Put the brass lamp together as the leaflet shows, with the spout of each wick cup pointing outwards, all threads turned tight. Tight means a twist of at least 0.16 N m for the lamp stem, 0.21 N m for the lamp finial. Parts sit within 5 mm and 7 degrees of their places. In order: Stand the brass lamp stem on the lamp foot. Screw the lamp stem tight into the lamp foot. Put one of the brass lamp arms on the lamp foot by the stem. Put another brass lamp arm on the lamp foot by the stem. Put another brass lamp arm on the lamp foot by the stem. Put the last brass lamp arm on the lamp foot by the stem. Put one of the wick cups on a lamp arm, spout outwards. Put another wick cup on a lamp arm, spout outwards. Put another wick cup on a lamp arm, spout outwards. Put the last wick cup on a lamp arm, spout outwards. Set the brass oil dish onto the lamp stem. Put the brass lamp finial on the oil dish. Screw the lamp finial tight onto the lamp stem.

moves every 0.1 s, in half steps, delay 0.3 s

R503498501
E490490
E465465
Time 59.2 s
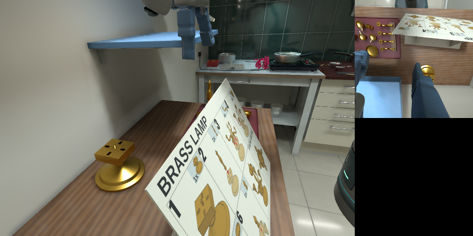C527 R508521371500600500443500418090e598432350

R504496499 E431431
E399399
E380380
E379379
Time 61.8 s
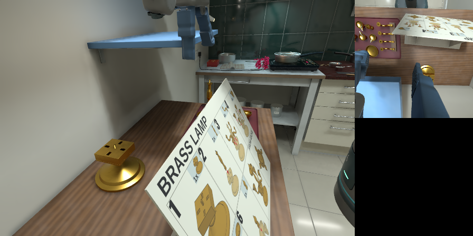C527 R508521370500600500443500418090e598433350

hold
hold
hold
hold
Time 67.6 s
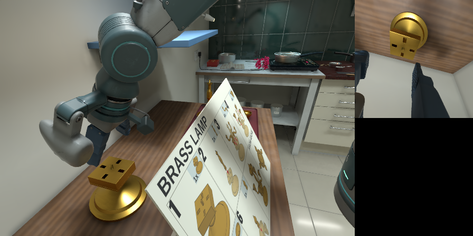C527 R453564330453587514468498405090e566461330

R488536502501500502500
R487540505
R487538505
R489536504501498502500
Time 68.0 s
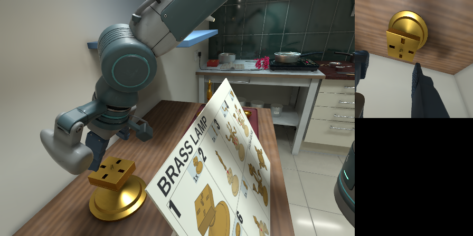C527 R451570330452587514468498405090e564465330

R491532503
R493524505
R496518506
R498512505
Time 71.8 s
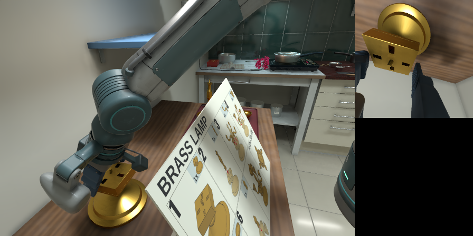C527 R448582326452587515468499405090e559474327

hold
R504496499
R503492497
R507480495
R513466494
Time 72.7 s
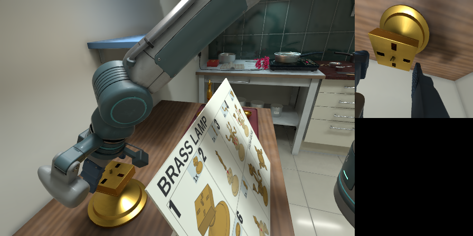C527 R450576325452587515468498405090e561469327

R512460504
R509474507
R506484506
R504490505
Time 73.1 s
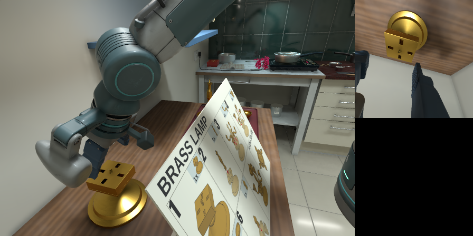C527 R453566325452586515468498405090e566462327

hold
hold
hold
hold
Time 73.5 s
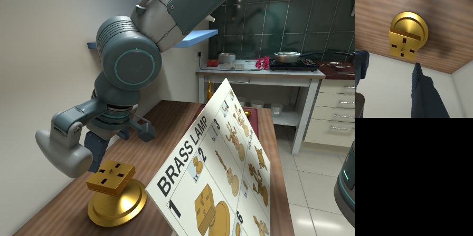C527 R454565326452587515468499405090e566461328

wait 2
R500506500500498500500
R497516499
R492532501500496500500
R488542502
R485546505500498500500
R485544505
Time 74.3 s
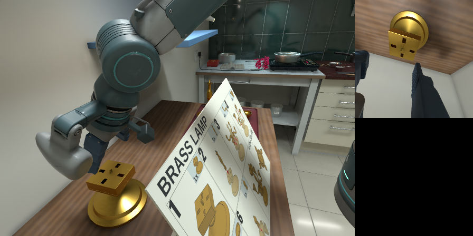C527 R453567326452587514469499405090e565463328

R489536506
R493528504
R497518503
R497512503
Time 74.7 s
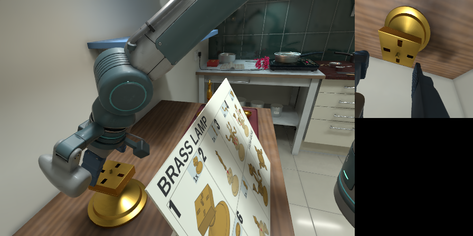C527 R449577327453587514470499405090e560471328

R499506504
R501504504
hold
hold
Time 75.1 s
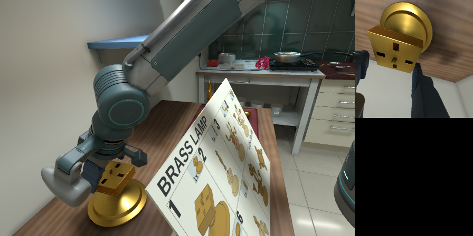C527 R448581327452587514470499405090e558474328

hold
R502496499500500500460
R502496499500500500460
R504496501500500500460
R504496501500500500460
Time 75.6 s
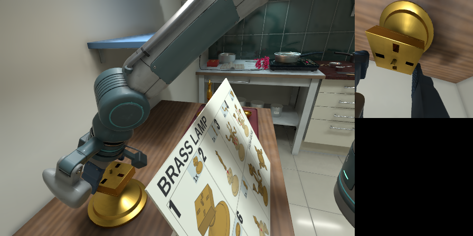C527 R447582328452587514470499405090e558474328

R503498497500500500490
R503498497498500501490
R503498497496500501490
hold
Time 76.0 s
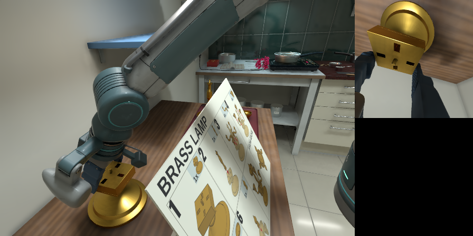C527 R447582328453587515470500405080e558474328

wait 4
R506498494
R508498491
R509498489
R509498489
hold
R508498491496502501500
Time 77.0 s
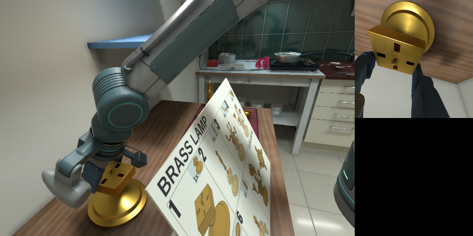C527 R447582328453587515470500404080e558474328

hold
R508500491
hold
R508500491496502501510
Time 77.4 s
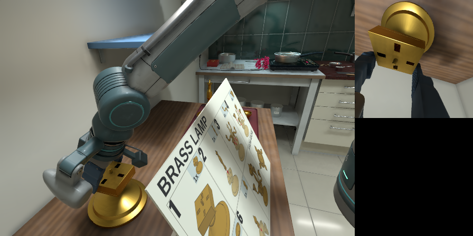C527 R448582328453587514471500404080e559474328

hold
hold
hold
hold
hold
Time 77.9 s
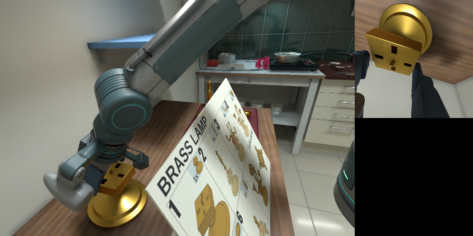C527 R449582326452587514471499404090e559473327

hold
R504494499
R503490497
R509474495
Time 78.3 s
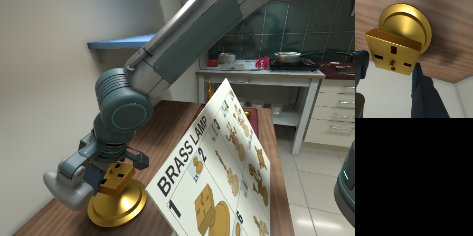C527 R448582326452587513471499404090e559473328

R517456493
R526438496
R532430502502502499460
R541428523502506499460
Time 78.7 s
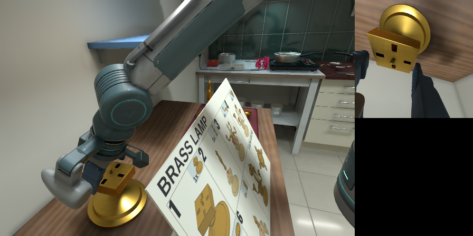C527 R450576325452587513471498404090e561470328

R549432541504510499460
R557432559506512498472
R563434567506514500500
R567434574506516500500
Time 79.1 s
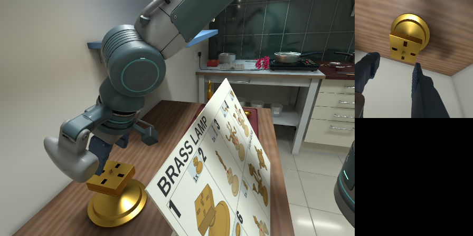C527 R459562331453586517466500406046e569458329

R570438576506518500500
R572440574507518501500
R574446574508518503500
R580454575506518504500
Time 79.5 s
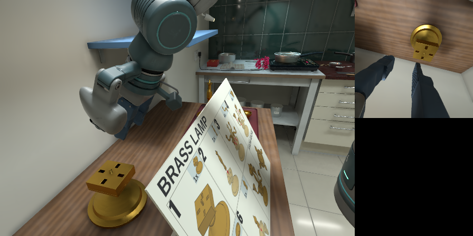C527 R470551344454586524458503410046e580445334

R584462574505520506500
R587468573506520506500
R588474574504518507500
R587482577504518507500
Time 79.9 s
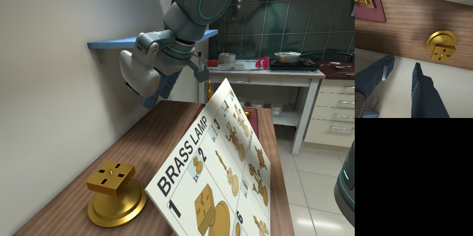C527 R488541360455582534445505417046e593434338

R588488580504516507500
R585492582505516506500
R582494583503516508500
R580500585504516507500
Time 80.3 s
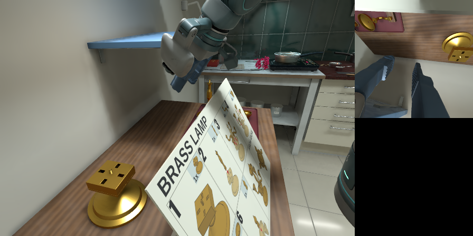C527 R505538376455579541436504423046e606427342

R578504586502518506500
R575510589501522507500
R569514592499524507500
R563524594497526506500
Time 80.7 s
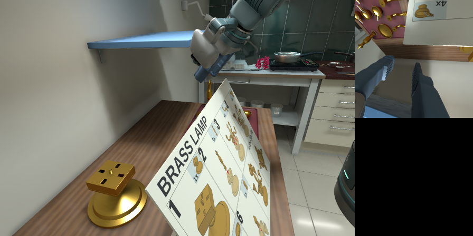C527 R519539391456576547428501430046e615424346

R554530595498528506500
R544542596500528503500
R535550595503526502500
R522560592507522499500
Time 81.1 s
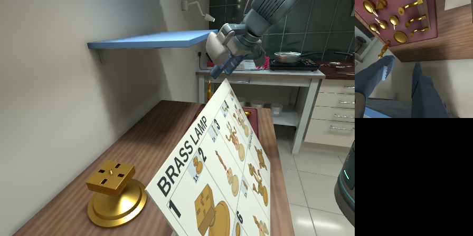C527 R532543410461576552417496444046e616424352

R513566589510520498500
R503568588511520496500
R496570588512520499500
R492570588511520500500
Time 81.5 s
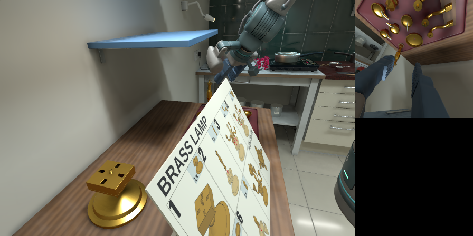C527 R537555429470574560409498458046e605431363

R491570584510518502500
R492564578512518502500
R494558567511516504500
R494546552510512503500
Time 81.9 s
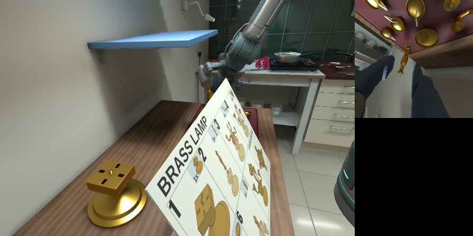C527 R535572450480569569404501472046e591444376

R497532538506508501500
R498518520504504501500
R498506508
R500500502502500500500
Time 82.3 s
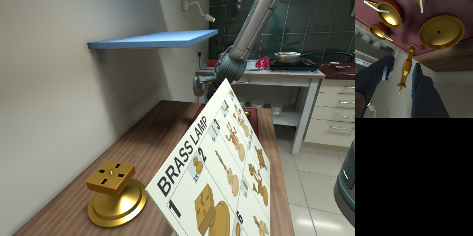C527 R534581460485566574402501480046e584456384

hold
hold
hold
hold
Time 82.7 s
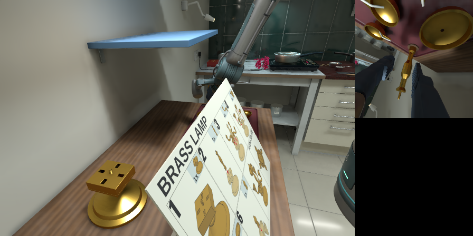C527 R534582461485565575402501480046e583458385

hold
R501498496
hold
R500498498
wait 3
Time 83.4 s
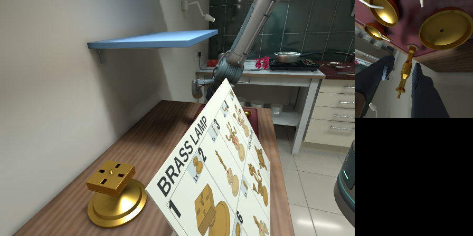C527 R533582461485565575402501480046e582458385

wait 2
R499498506
R497498516502500502500
R494504531
R494508542
R495510544
R497510538
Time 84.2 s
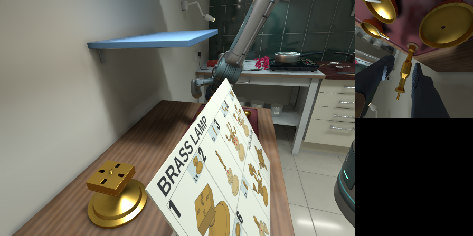C527 R532583465485564575402500481046e582459387

R499508526
R500504518
R502500511
hold
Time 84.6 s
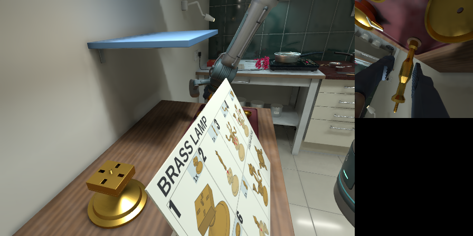C527 R531585472485564575402500481046e582464391

hold
R502498498
hold
hold
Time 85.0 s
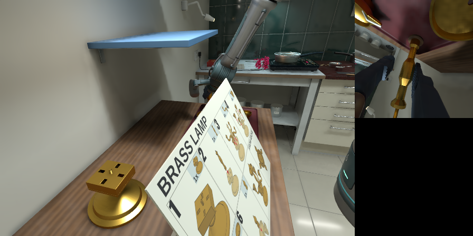C527 R531585474485564575402500480046e582464392

R502498498502500500460
R502498498502500500460
R502498498500500500460
R502498498500500500471
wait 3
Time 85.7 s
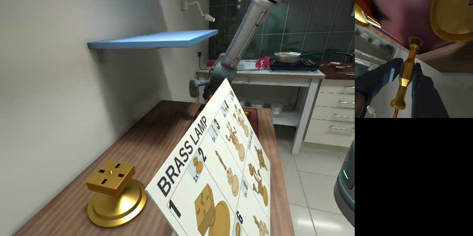C527 R531585474485564575402500480026e582464392

hold
R502490498
R502478498
R501456496
R502440490
R506430469498496498500
R511432445499490496500
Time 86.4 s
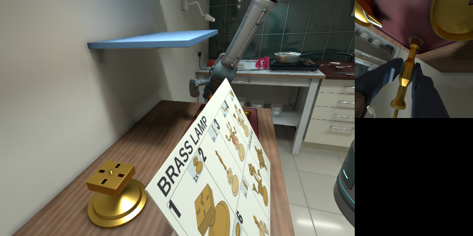C527 R532582474485564575402500480026e583462391

R515434421499486494500
R519442408499484494500
R520442400500482494500
R519442399499482496500
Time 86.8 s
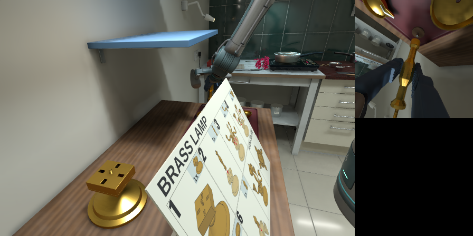C527 R533571466482565574403501476026e590450383

R515440399497484497500
R510440400496486500500
R504438401496486505500
R495436400497488507500
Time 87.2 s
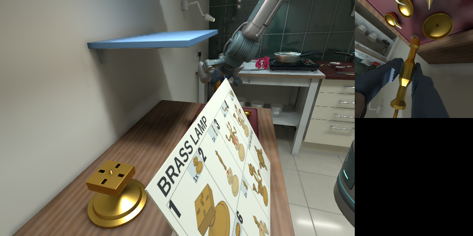C527 R537559446475565571407504464026e599436370

R484440401496488509500
R473444402496488509500
R462452401498486508500
R454456399499486506500
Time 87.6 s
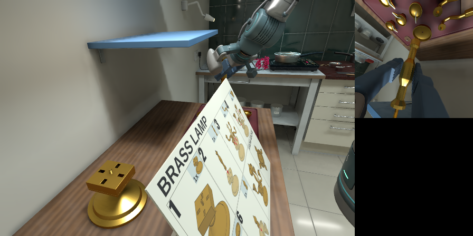C527 R537547426467566567410500455026e611427356

R451462399500486504500
R448464398503486504500
R446466399503486504500
R443468400501488505500
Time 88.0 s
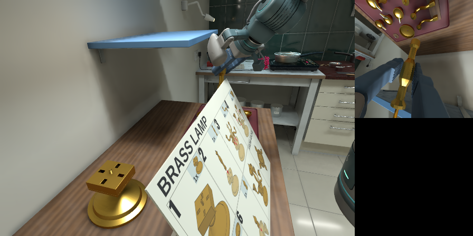C527 R529538406458565563415495448026e616424347

R442470404501490505500
R438470407501492506500
R430470413500492507500
R421472423500494507500
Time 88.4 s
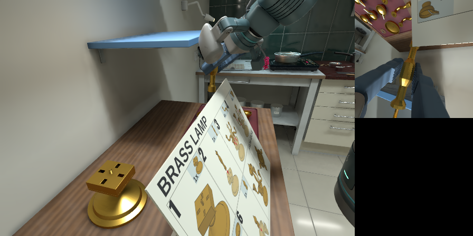C527 R516531383450562560420494440026e615424341

R411476439500494507500
R402478453500496507500
R395478465499496509500
R394480470499496509500
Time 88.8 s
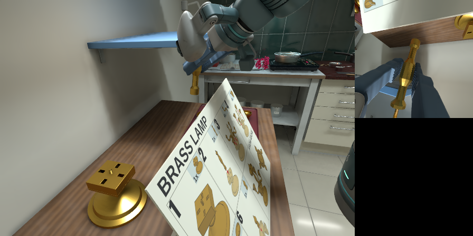C527 R499526367445560558423491437026e608427336

R399482477500496507500
R413484482500496507500
R440486488
R469490494
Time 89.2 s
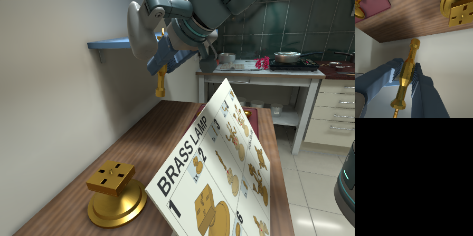C527 R477524360442558557424487436026e594434333

R492492498501498503500
R500494500
hold
hold
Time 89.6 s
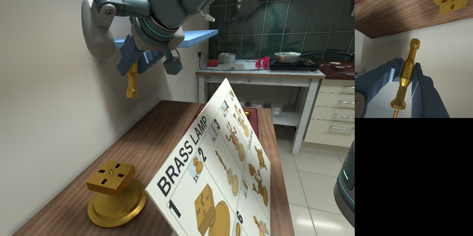C527 R468522359440556556426486435026e589438332

hold
hold
R506494501
R507494504
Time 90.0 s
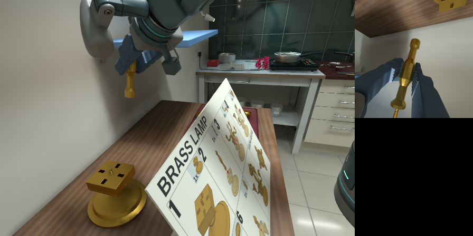C527 R468522359439556556426485434026e589438332

hold
hold
hold
B500501500
B501509500
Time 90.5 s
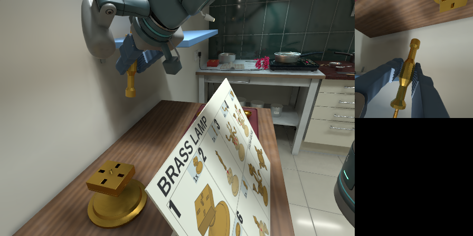C527 R468522359439556556426485434026e589437332

B503524500
B506540500
R498498492 B507549500
B507549501
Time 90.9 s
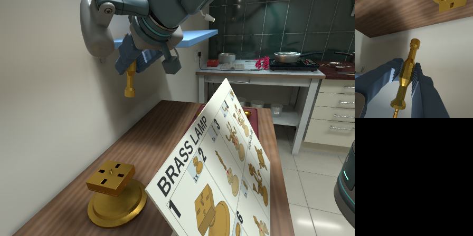C527 R467522357439556556426485434026e587437329

B506541501
B504526500
hold
hold
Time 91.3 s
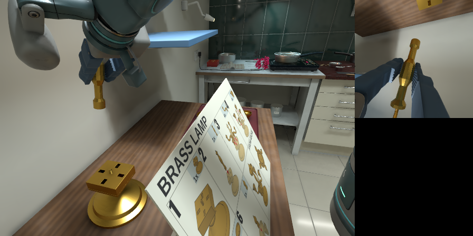C527 R452523341439556556426486434026e574437315

hold
hold
hold
hold
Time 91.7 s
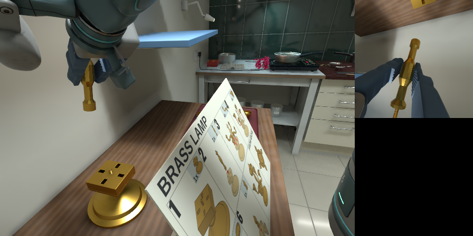C527 R452522341439556556426485434026e573437313

hold
hold
hold
hold
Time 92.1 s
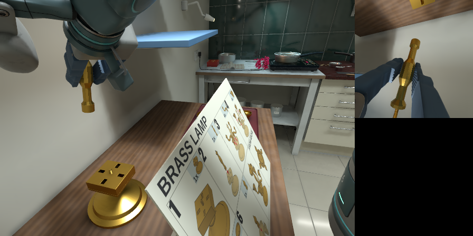C527 R451522340439556556426485434026e572437313

R504516497501500498500
R505540496501500494500
R504576493502500488500
R505598491502500485500
R505608492504500483500
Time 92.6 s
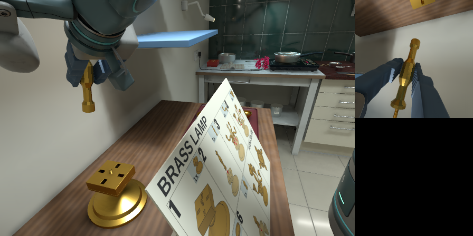C527 R451526339440557556426487434026e570439313

R507598493503500485500
R509576494501500488500
R508552496499500492500
R507526498
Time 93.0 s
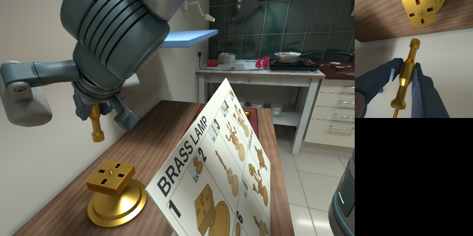C527 R451545338446561558425496434026e560448310

R504510498500500497500
hold
hold
hold
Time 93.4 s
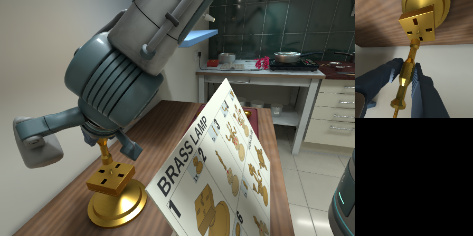C527 R452555337449564558425499434026e556452310

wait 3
R506502500502500501500
R505508497
R505514497502498501500
R504516498502498501500
